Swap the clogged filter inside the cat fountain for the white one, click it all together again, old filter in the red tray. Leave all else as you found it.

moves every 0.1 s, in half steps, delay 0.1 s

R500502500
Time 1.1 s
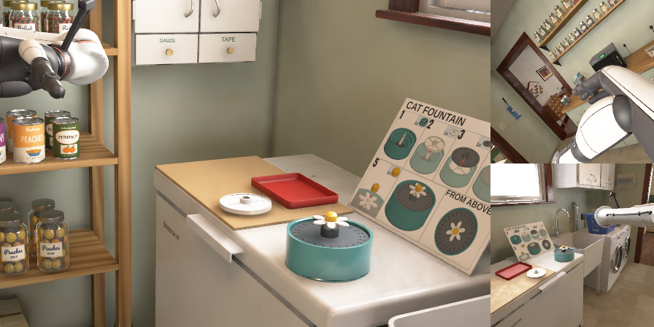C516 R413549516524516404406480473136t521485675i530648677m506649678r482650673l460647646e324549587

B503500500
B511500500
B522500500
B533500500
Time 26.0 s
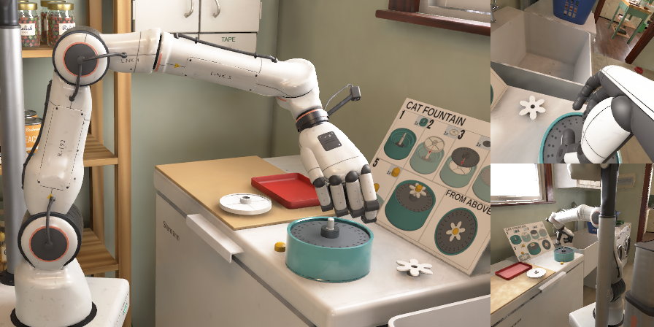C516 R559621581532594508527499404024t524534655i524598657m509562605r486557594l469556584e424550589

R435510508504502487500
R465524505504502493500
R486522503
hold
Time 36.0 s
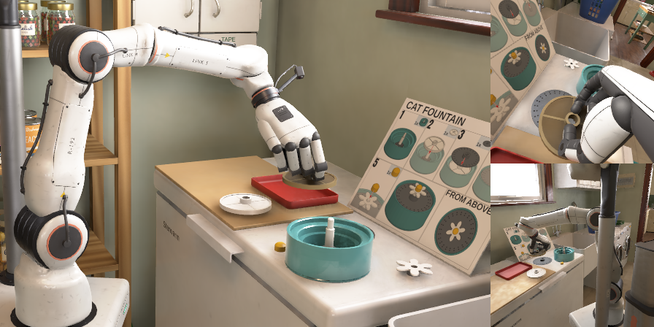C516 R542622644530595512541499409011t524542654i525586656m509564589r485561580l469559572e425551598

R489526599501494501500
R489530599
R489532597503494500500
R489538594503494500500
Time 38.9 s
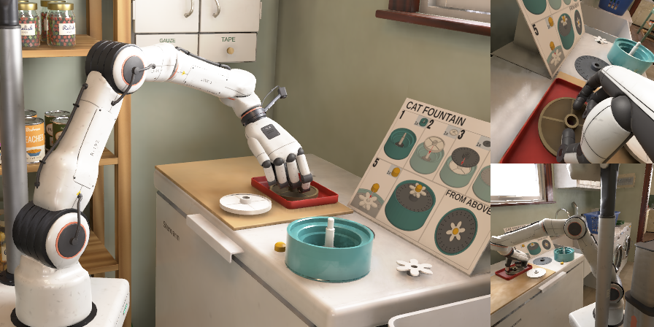C516 R538640683529595515547500412024t524534655i524598657m509562604r486556590l469557581e437560621

R437448447500502500500t500502499i500499499m499500501r500501501l500500501
R424462435500502500500t500502500i500498500m499500500r500500499l501500500
R418476427500504500500t500502499i500497499m500500496r500501497l501500497
R415484424t501504499i501495499r500500496
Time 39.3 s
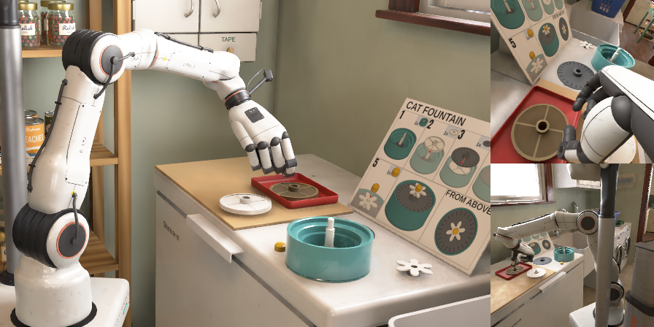C516 R526629673529594515546500411017t524540654i524595656m509562605r486557593l470556584e427553608

R418498427t500498501i500501501m500500502r500500502l500499502
R423512431497504503500m500500503r500500503l500500503
R444526448i499503501m500500503r500500503l500500503
R471534470m500500502r500500502l500500501
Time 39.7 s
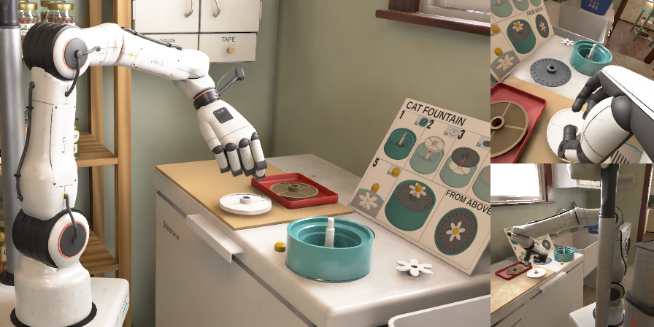C516 R508628657530594515544500410016t524540654i524594656m509561604r486557592l470555584e414549591

R488526486r500500501
hold
R499502499
hold
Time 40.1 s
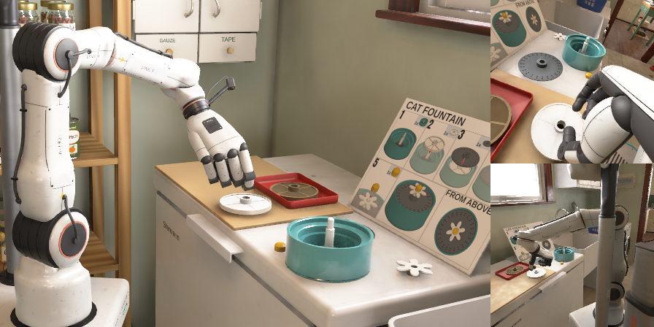C516 R504632653530594514543500410018t524539655i524595656m509561605r486557594l469555585e412549588

R501504499
R510514504
R517526508
R516534507
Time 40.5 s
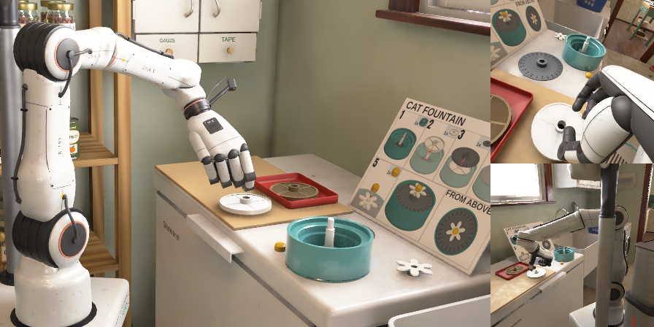C516 R505633654529595514543500410018t524539655i524595656m509561605r486557594l469555585e413549589

R513536504
R507532501
R503526500t500503500i500497500
R499516499t501505500i501495500
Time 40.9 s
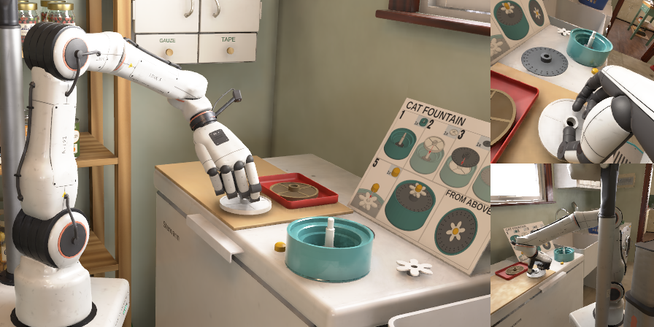C516 R508640655529595514543500410018t524539655i524595656m509561605r486557594l469555585e415549593

R499510499t500505500
Rt500498500i501495500
Ri500495500
Rt500499499i500499499
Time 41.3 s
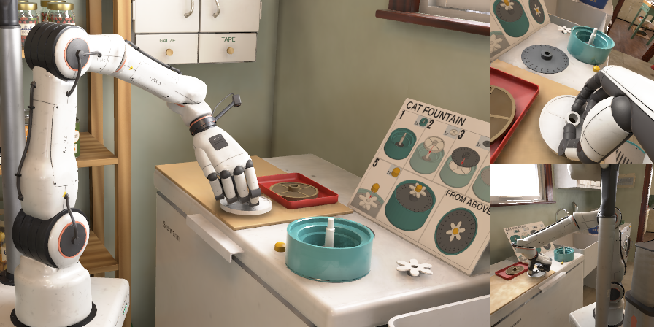C516 R508642655529595514543500410012t524543655i525590657m509561605r486557594l469555585e416549593

Rt500503498i500498498m500501497r500500497l501500498
R501500499t501506498i501497497m500499495r500500496l501501496
R501484496m500500495r500500496
R504466490t501505499i501495499m500500495r500500496l501501496
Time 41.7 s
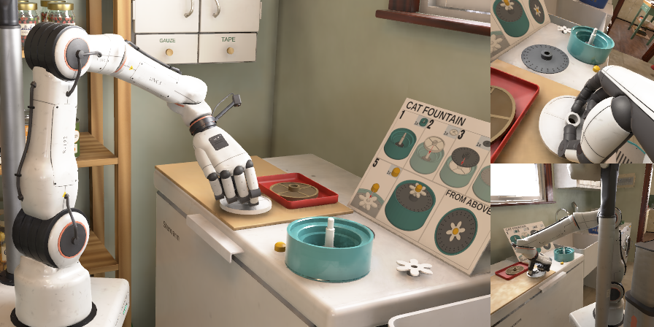C516 R508642655529595514543500410012t524542654i525588655m509562603r486557591l470556583e416549593

R517452467t500505499m500500495r500500496l501501497
R533448441500502500500m500500496r500500496l501501497
R545450422t500506498i500495498m500500496r500501496l500501497
R549458415i501494498m500500496r500501496l500501497
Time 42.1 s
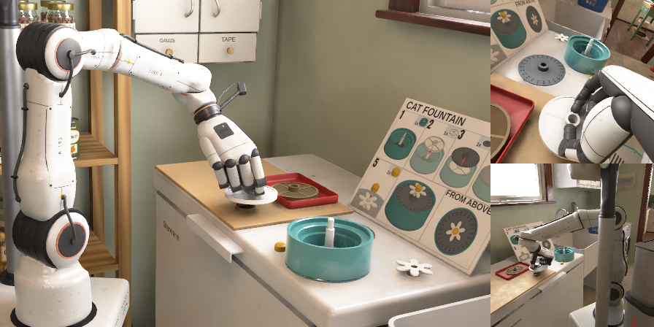C516 R511633648529595514543500410010t524543654i525587656m509561596r486557586l470557578e413549588

R551464410499502499500m500500496r499501496l500501497
R552466409t501506499i501494498m500501496r499501496l500501497
R552472409
R553474408
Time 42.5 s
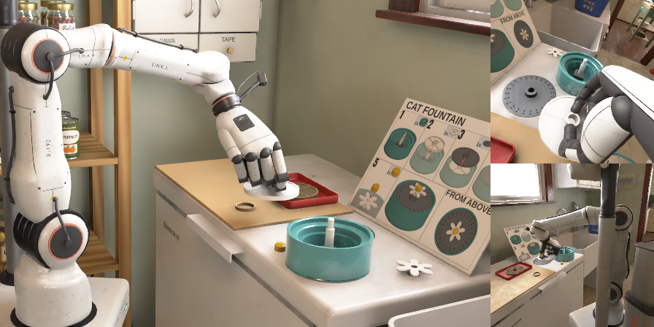C516 R522624629528595514543501410010t524543654i525587656m509562591r486558582l469559574e407549583

R553478408499504499500t501506498m500502499r500502499l500501499
R553478405
R553482405
R553486408
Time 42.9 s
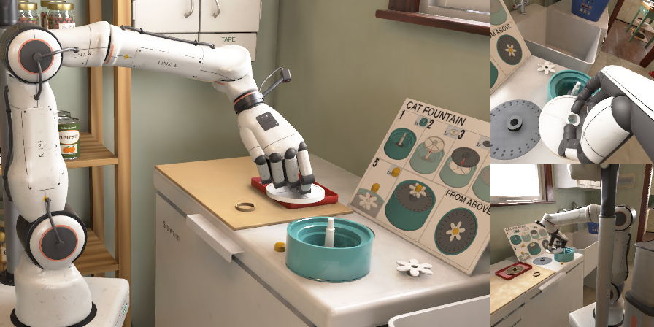C516 R534619610528595514542501409011t524543655i525587656m509564589r486560580l469560573e405549584

R553494408497502497500
R551502410
R540514431
R525524458
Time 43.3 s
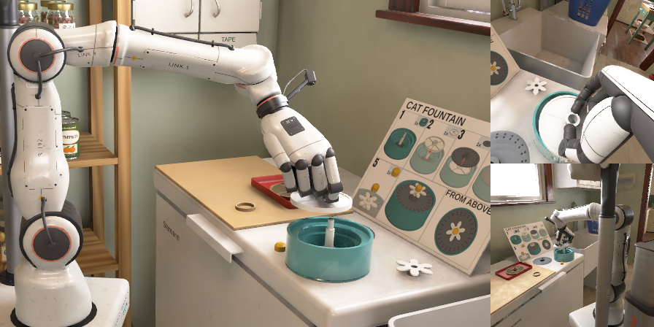C516 R545617590528595514541501409012t524543655i525587656m509564589r486560580l469560573e409549586

R512520481
hold
R500502500499502499500
R499502501
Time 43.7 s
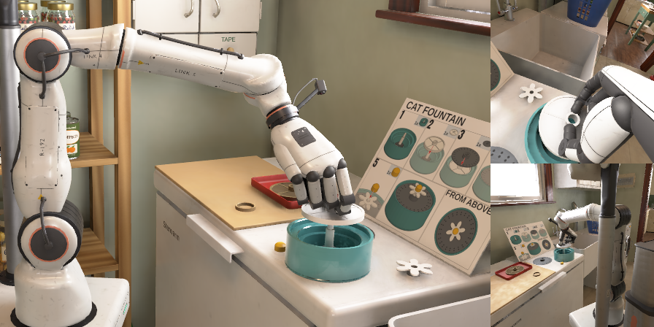C516 R549620584529595513541500409012t524543655i525587656m509564589r486560580l469560573e411549587

hold
hold
hold
R499512501
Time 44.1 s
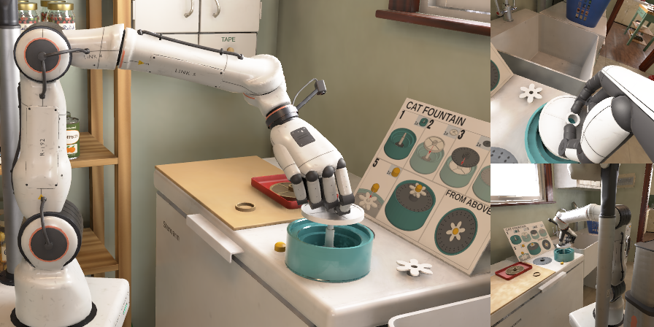C516 R549620584529595513540500409012t524543655i525587656m509564589r486560580l469560573e411549587

R499522501
R499528501
R499530499
R499532499
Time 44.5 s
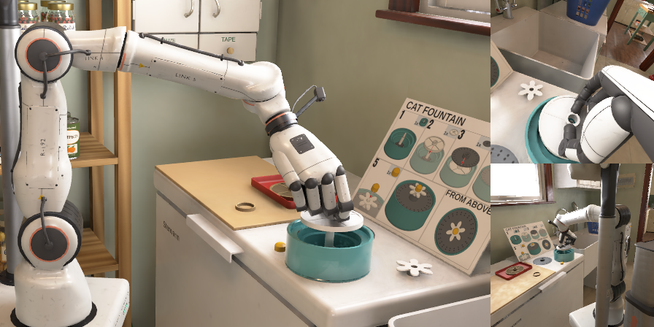C516 R549624584529595513541500409012t524543655i525587656m509564589r486560580l469560573e411549587

R499532499
R500532500
R500532500
R500530500
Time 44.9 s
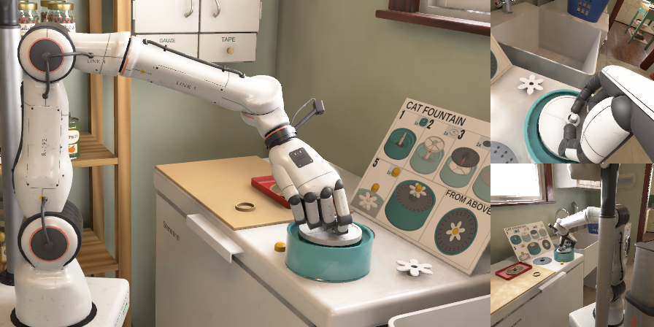C516 R549631584529595513541500409012t524543654i525587656m509564589r486560580l469560573e413549587

R499526499t501505498i501496498r500501499
R499518499t500502500i500499500r500501500
R499510499t500499500i500501500r500499500
Rt500498500i500501500r500499500
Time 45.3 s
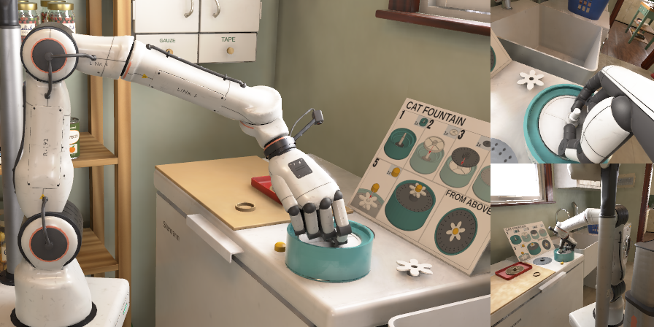C516 R549635584530595513541500409012t524543655i525588657m509564589r486561580l469560572e414549587

Rt500498500i500502500
Rt500497500i500502500
R500504500t499496500i499504500
Rt499495500
hold
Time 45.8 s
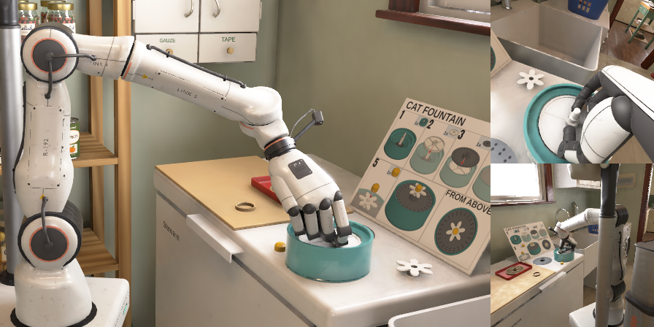C516 R549635584529595513540500409017t524539654i525591656m509564589r486560580l469560572e414549587

R499500499t500496501i500502500m500500501r500500501l500500501
R499484499t499494501i499506500m500499507r500500505l500500504
R500464500t499495500m500497511r500499505l501497507
R500442506501502499500t500501500i500503500m500498511r500498510l501496508
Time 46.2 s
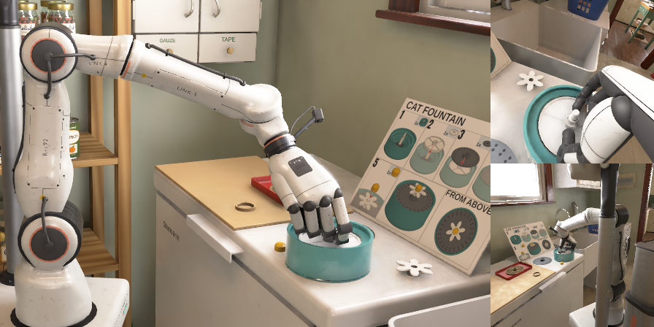C516 R548633584529595513540500409025t524533655i524596656m509563594r486559583l468560575e413549587

R501430514501504499500m500500508l501497506
R503444547501506496500m500500505r499499506l500500502
R507474580501510496500r499500503l501500503
R509502602503512494500m500500502r500500503
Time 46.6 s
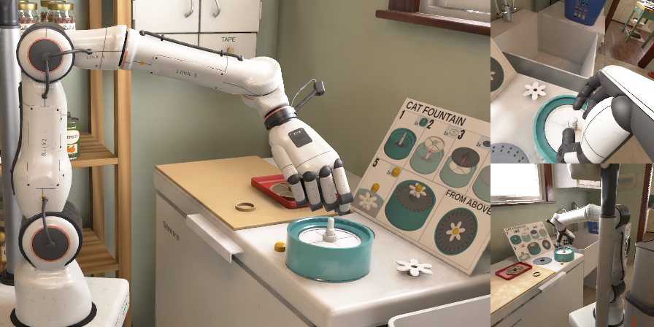C516 R549620591532594512537500407023t524535655i524598656m509562604r486557591l469556582e412549587

R511518603503512494500
R512532601503512494500
R513542600504512493500
R515556590504512493500
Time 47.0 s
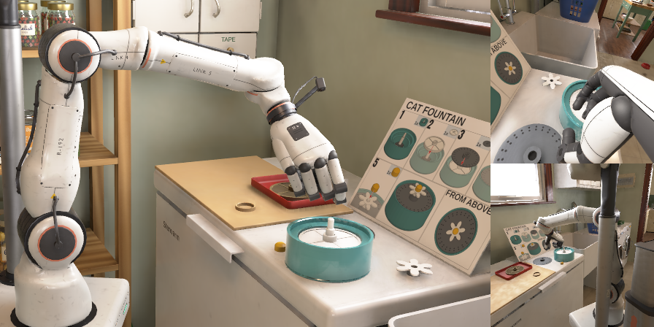C516 R552624613538592510527499404023t524536655i524598656m509562605r486557594l470556584e421550591

R515562577503510494500
R516556550503506494500
R511544527504504496500
R506526508
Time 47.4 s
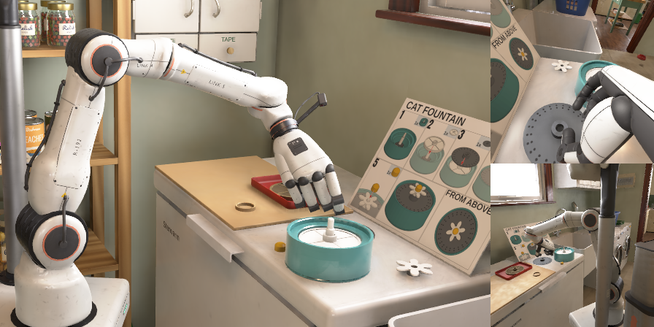C516 R555635627543590508520499402023t524536655i524598656m509562605r486557594l470556584e432552600

R501510501
R499502499500500500500
hold
hold
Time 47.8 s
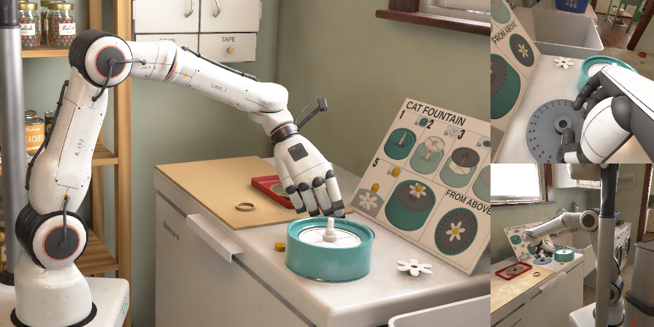C516 R556637628543590508519500402023t524536655i524598656m509562605r486557594l470556584e434553601

R510512498
R521522498
R523532499
R515534498
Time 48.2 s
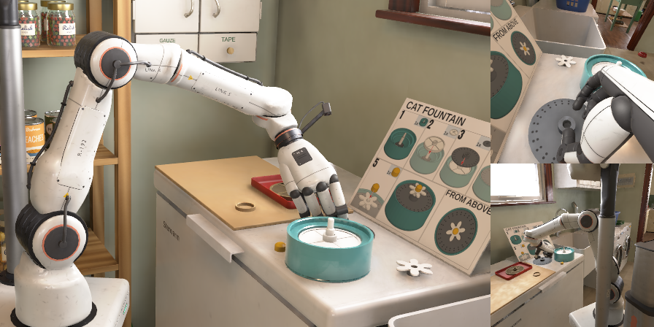C516 R559640627543590508519500402023t524536655i524598656m509562605r486557594l470556584e436554602

R507532498
R501526499t500503500i500497500
R499516501t501509500i501492500
R497510500t501512500i501488500
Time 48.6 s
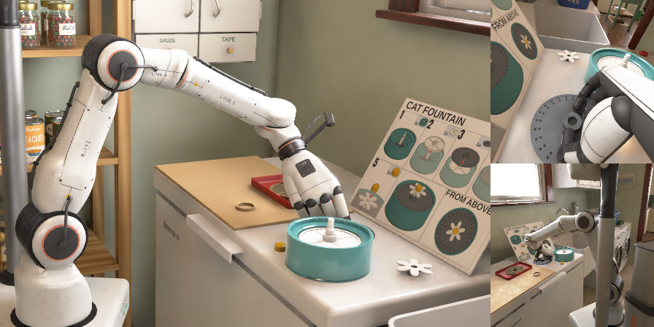C516 R560646627543590508519500402021t524537655i524596656m509562605r486557594l470556584e439555604

Rt500498500i501488500
Rt499498499i500499499r500500499
Rt500503497i501497496m500500496r500500496l500500497
Rt501510496i501497496m500499495l501500496
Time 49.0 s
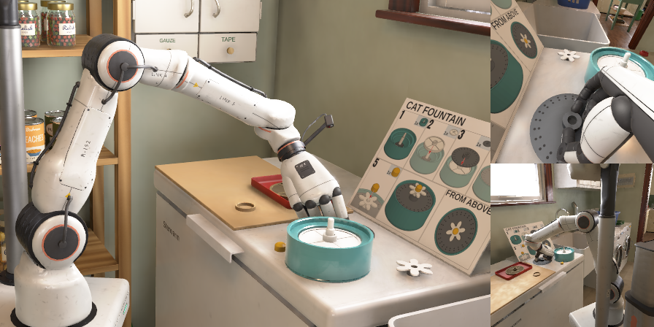C516 R560647627543590508519500402018t524537655i525590657m509562605r486557593l470556584e439555604

Ri501494497r500500496
Rt501509498i501492498m500500495r500500496l501501496
R500490500m500500495r500500496
R500472500r500500496l501501497
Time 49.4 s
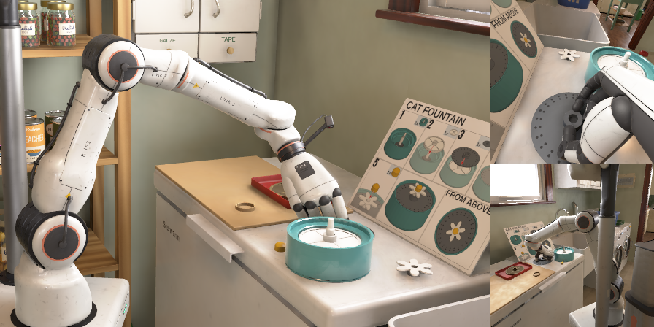C516 R560647627543590508519500402015t524540654i525591656m509562599r486557588l470557579e439555604

R500446500i501491497m500500496r499501496l500501497
R499420499m500500496r499501496l500501497
R495408485
R490410461m500501496r500501497l500501497
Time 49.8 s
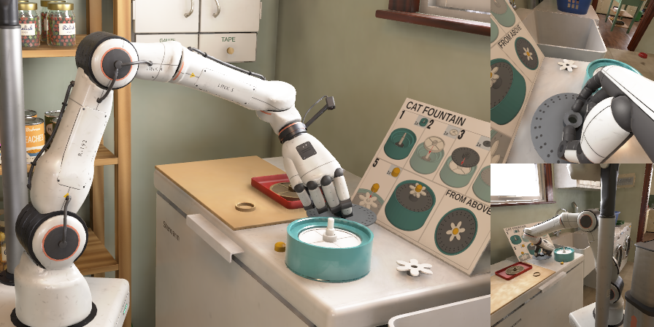C516 R560633627543590508520500402015t524540654i524591657m509562593r486558583l470558575e437554602

R485422434
R479442414
R472460401m500502498r499502498l500501499
R471472396
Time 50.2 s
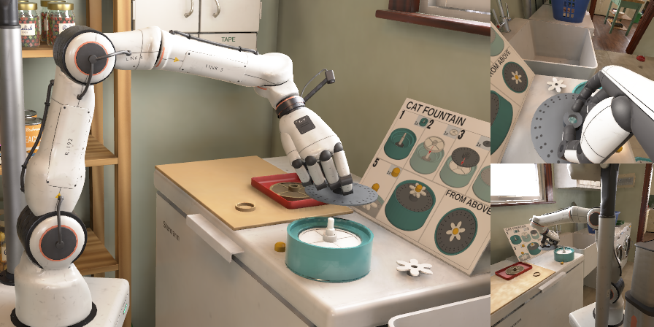C516 R556618612543590509520500402015t524540654i524591657m509563590r486559581l469559573e427551595

R472486395
R472500395
R476516409
R484528444
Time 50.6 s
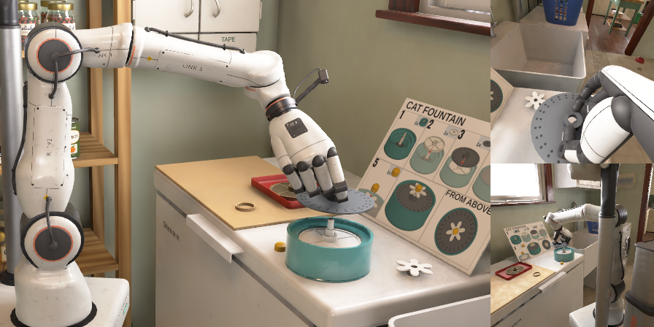C516 R551616590543590509520500402016t524540654i524591657m509565589r485560580l469560572e415549588

R492530471
R497516489
hold
hold
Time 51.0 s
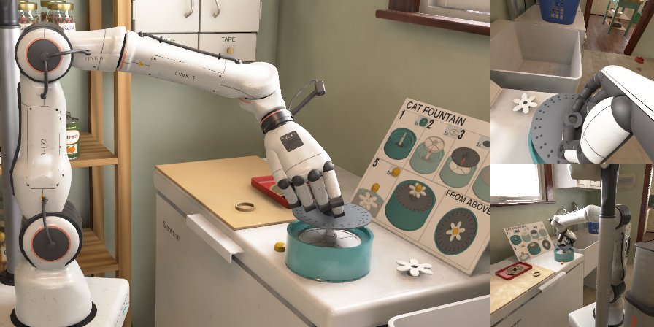C516 R549620584543590509520500402016t524540654i524591657m509565589r485560580l469560572e411549587

hold
R500512503
R499520504
R499526501
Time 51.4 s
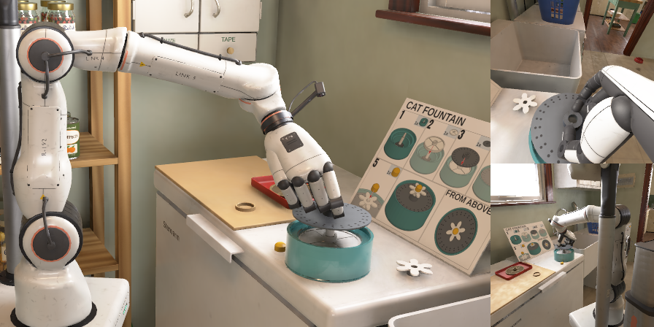C516 R549622585543590508520500402016t524540654i524591657m509565589r485560580l469560572e411549587

R499528499
R499532499
R500528500
R499528499
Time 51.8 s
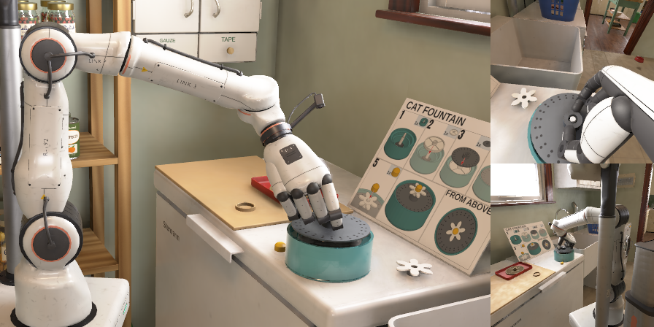C516 R549628585543590508519500402016t524540654i524591657m509565589r485560580l469560572e413549587

R499526499t500506498i501493497r500501500
R500518500t500502499i500498499
R500510500t500499500i500501500r500499500
Rt500499500r500499500
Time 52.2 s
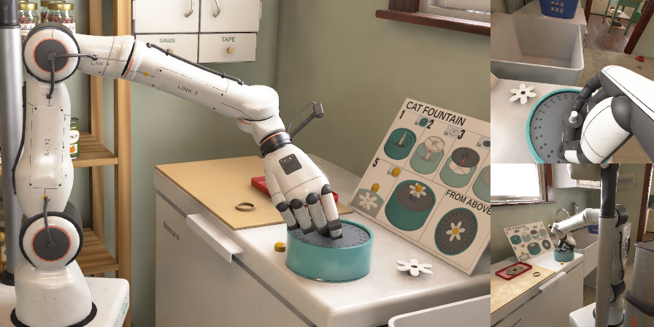C516 R549632585543590508519500402017t524539654i524591657m509565589r486560580l469560572e414549587

Rt500498500i500502500
Rt500498500i500502500
Rt499495501i499506500m500499503r500500502l500499502
Rt499497500i499504500m500498509r500497504l500500504
Rt500499500m500497510r500498508l500498505
